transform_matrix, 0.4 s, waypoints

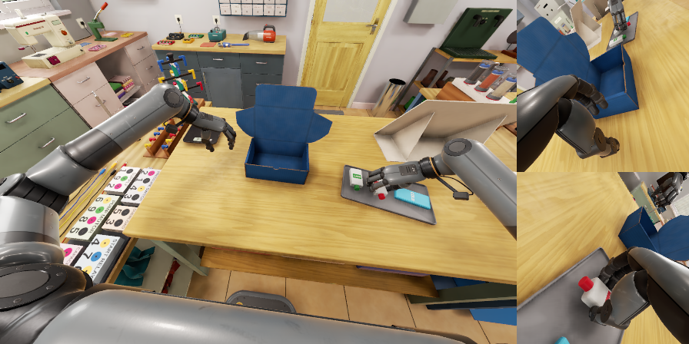R 528 -391 46, 23 -2 -97, 2 100 -1, 38, tips 16 20 123, 26 75 125, 6 75 124, -15 70 120. L 578 196 142, 2 -8 -100, -34 94 -8, 51, tips 17 -13 124, 27 -81 125, 6 -81 124, -16 -81 121. Base. Head 7 50. Camera 127 8 563, 63 7 -77, 11 -99 0
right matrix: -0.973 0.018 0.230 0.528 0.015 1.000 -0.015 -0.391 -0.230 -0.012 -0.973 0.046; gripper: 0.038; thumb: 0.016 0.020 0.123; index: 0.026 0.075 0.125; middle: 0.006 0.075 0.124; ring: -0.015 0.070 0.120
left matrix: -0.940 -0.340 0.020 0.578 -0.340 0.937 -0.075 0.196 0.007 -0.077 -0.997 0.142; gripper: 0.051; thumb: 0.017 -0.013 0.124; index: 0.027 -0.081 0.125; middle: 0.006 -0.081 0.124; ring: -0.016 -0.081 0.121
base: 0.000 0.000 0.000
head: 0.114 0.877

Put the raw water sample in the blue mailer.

right matrix: -0.973 0.018 0.232 0.529 0.015 1.000 -0.015 -0.391 -0.232 -0.012 -0.973 0.085; gripper: 0.023; thumb: 0.018 0.031 0.121; index: 0.025 0.066 0.123; middle: 0.006 0.072 0.123; ring: -0.015 0.070 0.121
left matrix: -0.940 -0.340 0.020 0.578 -0.340 0.937 -0.075 0.197 0.007 -0.078 -0.997 0.142; gripper: 0.052; index: 0.027 -0.080 0.125; ring: -0.015 -0.081 0.121
